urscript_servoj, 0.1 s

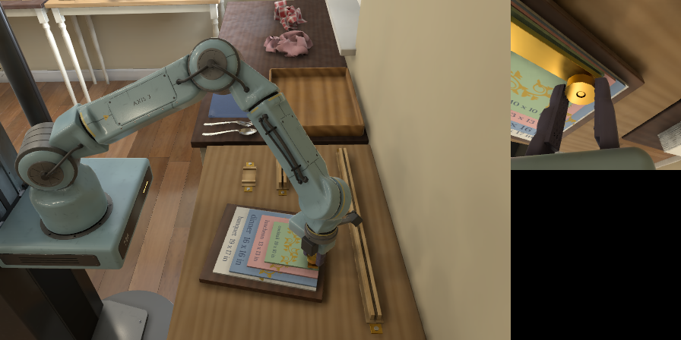R joints -15 62 -39 88 34 56 78, 632 -87 67, 0 0 -100, 68 -73 0, 27. Torso joints 582. Base. Camera 544 -650 819, -6 75 -65, 100 4 -4
servoj([-0.2574, 1.0850, -0.6880, 1.5421, 0.5936, 0.9783, 1.3626])
rq_move(159)
set_torso([0.582])
set_base([0.000, 0.000, 0.0000])

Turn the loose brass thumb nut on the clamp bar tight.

servoj([-0.3306, 1.1324, -0.8322, 1.5668, 0.7126, 1.0653, 1.7423])
rq_move(254)
set_base([0.000, 0.000, 0.0001])
